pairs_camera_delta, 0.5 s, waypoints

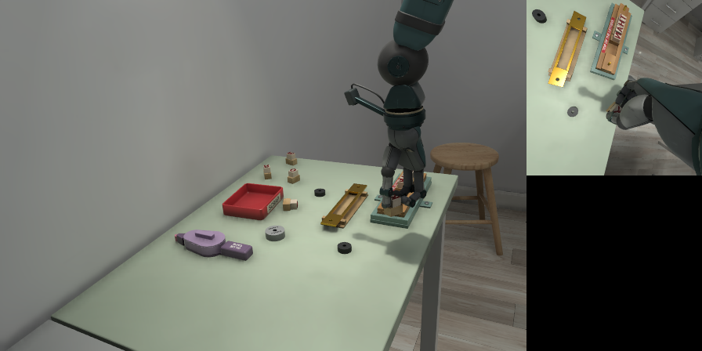R 214 46 807, -38 93 0, 74 30 60, 10, tips 16 48 121, 23 73 99, 4 75 104. Base. Camera 473, -10 -92 -39

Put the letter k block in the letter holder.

position x=+19 y=-24 z=+49 rotation rx=-8.3 ry=-41.8 rz=-16.7 grip=-10 thumb thumb_x=+1 thumb_y=+12 thumb_z=-6 index index_x=+0 index_y=-2 index_z=+0 middle middle_x=+0 middle_y=-3 middle_z=+0 | base forward=+0 left=+0 turn_left=+0.0
